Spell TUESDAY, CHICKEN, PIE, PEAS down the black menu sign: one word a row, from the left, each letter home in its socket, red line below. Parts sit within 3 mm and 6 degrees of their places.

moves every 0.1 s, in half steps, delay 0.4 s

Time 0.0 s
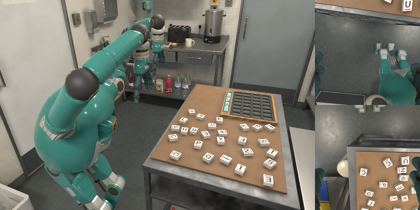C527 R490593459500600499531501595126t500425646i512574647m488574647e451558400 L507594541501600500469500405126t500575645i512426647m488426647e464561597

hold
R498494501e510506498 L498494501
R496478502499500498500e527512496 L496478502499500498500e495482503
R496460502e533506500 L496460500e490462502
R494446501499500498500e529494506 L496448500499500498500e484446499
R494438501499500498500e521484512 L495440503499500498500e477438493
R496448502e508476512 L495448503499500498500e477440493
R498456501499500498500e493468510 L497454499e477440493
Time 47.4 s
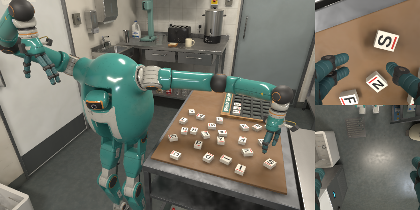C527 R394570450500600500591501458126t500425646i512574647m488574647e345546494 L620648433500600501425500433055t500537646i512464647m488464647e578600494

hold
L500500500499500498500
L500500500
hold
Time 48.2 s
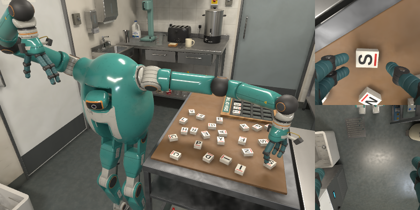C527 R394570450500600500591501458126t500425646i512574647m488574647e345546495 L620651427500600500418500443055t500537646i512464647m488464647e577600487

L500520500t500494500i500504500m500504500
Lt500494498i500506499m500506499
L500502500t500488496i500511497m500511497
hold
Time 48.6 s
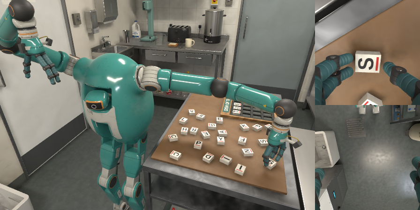C527 R394570450500600500591501458126t500425646i512574647m488574647e345546495 L620657427500600500419500442043t500531646i512471647m488471647e577603488

Lt500490498i500508498m500509498
Lt500491498
L500498500i500507499m500508499
L500490500t500491498m500507499
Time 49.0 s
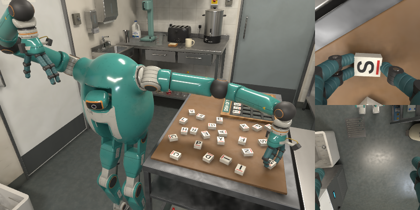C527 R394570450500600500591501458126t500425646i512574647m488574647e345546495 L620658427500600500419500441035t500527645i512475646m488475646e577603488

L499480503t500492498i500506499
L500470513500494500500t500493498i500505499m500506498
L503466530500486500500t500494499m500505499
L504466551501476502500t500495499i500504499
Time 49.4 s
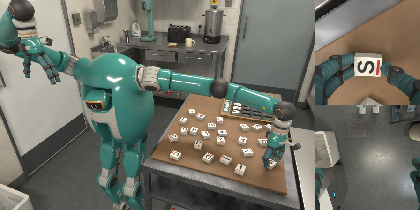C527 R394570450500600500591501458126t500425646i512574647m488574647e345546495 L620657427500600500419500441036t500527645i512475646m488475647e577603488

L505468573501468502500e509502566
L506472594501458502500m500504499e505512586
L509476610500450500500t500495499
L509482619501446502500i500503499
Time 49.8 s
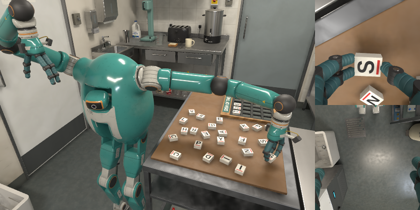C527 R394570450500600500591501458126t500425646i512574647m488574647e345546495 L621651433500600500425500434036t500528645i512474647m488475647e578600494

L508486626501442502500
L508494626503442501500
L508500626503442501500e474514591
L508502626501442502500e471516584
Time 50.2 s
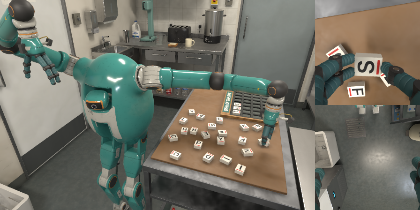C527 R394570450500600500591501458126t500425646i512574647m488574647e345546494 L622645455500600499453499412036t500528645i512474647m488474647e578602514

L508502626501442502500e467512581
L509500628501442502500e465506576
L509500628501442502500e464504570
L509502628503442501500e462502562
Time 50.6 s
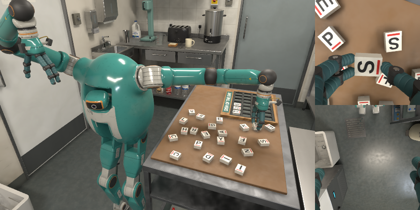C527 R394570450500600500591501458126t500425646i512574647m488574647e345547494 L624644483500600500495500400036t500528645i512474646m488474647e573605535

L510502626501440502500e463500557
L510500626500442500500e466498549
L511500627502442499500e467500542
L509502628503442501500e472504531
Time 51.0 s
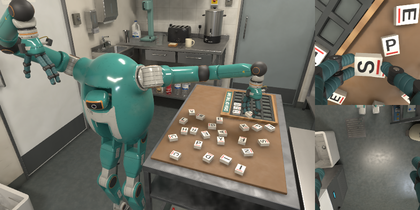C527 R394570450500600500591500458126t500425646i512574647m488574647e346546495 L625644511500600500537500407036t500528645i512474646m488474647e565606550

L509502624501442502500e479506521
L508510613500448500500e483504517
L508518598502454499500e488504512
L505520573502466499500e494504507
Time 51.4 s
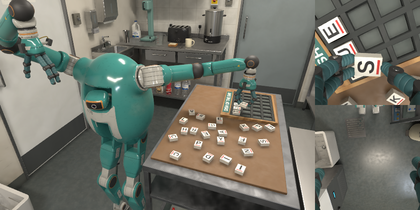C527 R394570450500600500591500458126t500425646i512574647m488574647e345546495 L627644538500600500573500432036t500528645i512474646m488474647e558606559

L504520547502478499500
L502512523
hold
L500500500500500500500
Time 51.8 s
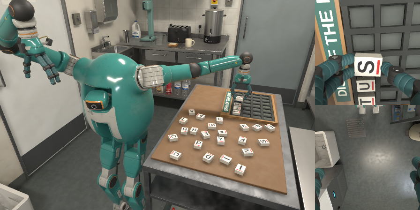C527 R394570450500600500591500458126t500425646i512574647m488574647e346546495 L628647559500600499592500460036t500528645i512474646m488474647e556607562

hold
hold
L501510497
L500520496500502500500
L498524496
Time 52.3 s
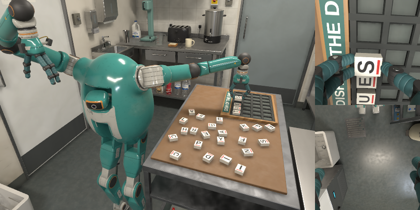C527 R394570450500600500591501458126t500425646i512574647m488574647e345546495 L628649562500600500594500465036t500528645i512474646m488474647e555608562

L499520498
L500514500
L500510500
L500506500
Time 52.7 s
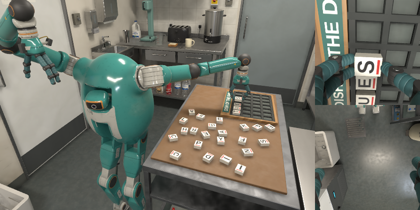C527 R394570450500600500591501458126t500425646i512574647m488574647e345546495 L628651562500600500593500464036t500528645i512474646m488474647e555609562

L500504500
hold
hold
hold
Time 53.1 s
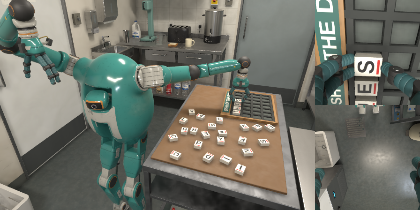C527 R394570450500600500591501458126t500425646i512574647m488574647e345546495 L628654561500600500593500464036t500528645i512474646m488474647e555610562

Lt500497499i500502499m500502499
Lt500501500i500501500m500501500
Lt500502500i500498500m500499500
Lt500503500i500497500m500497500
L500492500t500504500i500496500m500496500
L499482498t500507500i500492500m500491500
L493472490500498500500i500493500
L487472477500494500500
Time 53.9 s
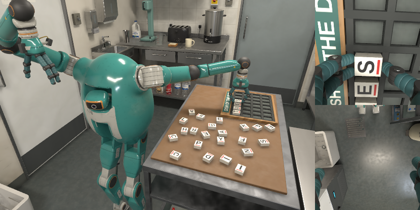C527 R394570450500600500591501458126t500425646i512574647m488574647e345546495 L628655561500600500593500464039t500530645i512473646m488474647e555611562

L475474461501488502500e490512507
L464476442501482502500e487524506
L454484424500478500500e486532502
L448488412500474500500e486536498
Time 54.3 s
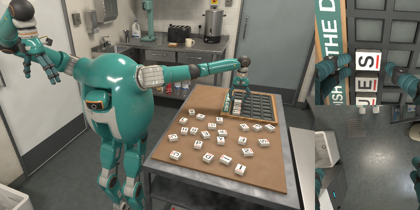C527 R394570450500600500591501458126t500425646i512574647m488574647e345546495 L627650560500600500594500465053t500536645i512466646m488466647e554609563

L440494400499472503500e492530497
L438498396499470503500e496516500
L438500394499470503500e499506498
L436500395499470503500e507502490
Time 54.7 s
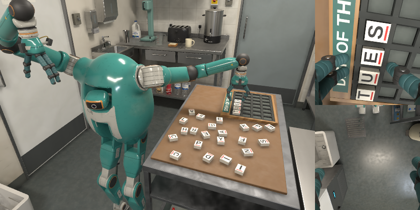C527 R394570450500600500591501458126t500425646i512574647m488574647e345547494 L620646546501600500598499478055t500537645i512465646m488464647e551615564

L435500394499468503500e515504484
L437500393499468503500e524504476
L438500394499470503500e530500470
L438500394499470503500e537482470
